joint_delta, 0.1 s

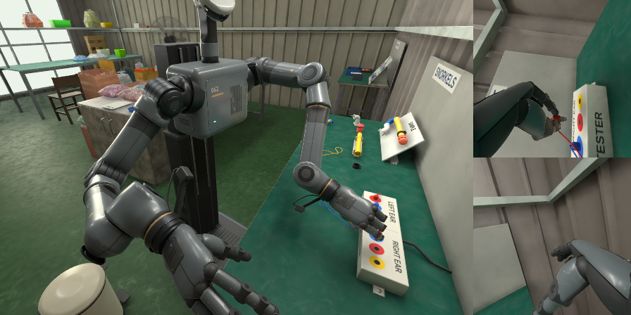R joints -14 45 31 103 -102 35 -154, 557 -455 243, 69 50 -52, 70 -64 32, 96, tips 17 -13 122, 29 106 123, 6 107 125, -18 107 121. L joints 98 13 -125 78 19 -65 91, 693 -84 107, 67 42 -62, -72 59 -38, 0, tips 18 -35 123, 25 -59 125, 6 -44 67, -13 -42 60. Torso joints 632. Base. Camera 651 -610 559, -53 67 -51, 79 62 0

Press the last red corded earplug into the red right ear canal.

R500499499499500499499500t500500500 L472493515465506521456500t502495499i500504499m500500500r500500500 T501 B500500500
